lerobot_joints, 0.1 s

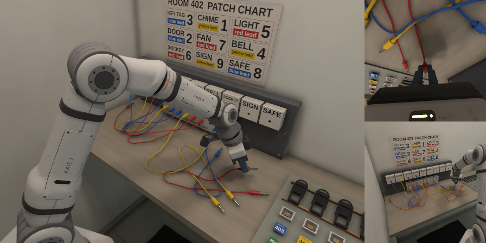R joints 44 21 104 -23 35 47, 452 -440 56, 12 -41 -90, 96 27 0, 13. Torso joints 361. Camera -184 -403 608, 81 23 -53, 29 -96 2
{"j1.pos": 43.5, "j2.pos": 21.4, "j3.pos": 103.9, "j4.pos": -22.6, "j5.pos": 34.5, "j6.pos": 47.0, "grip.pos": 11, "t1.pos": 360.9}

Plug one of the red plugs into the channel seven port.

{"j1.pos": 40.1, "j2.pos": 19.3, "j3.pos": 105.3, "j4.pos": -19.1, "j5.pos": 33.5, "j6.pos": 39.0, "grip.pos": 0, "t1.pos": 360.9}
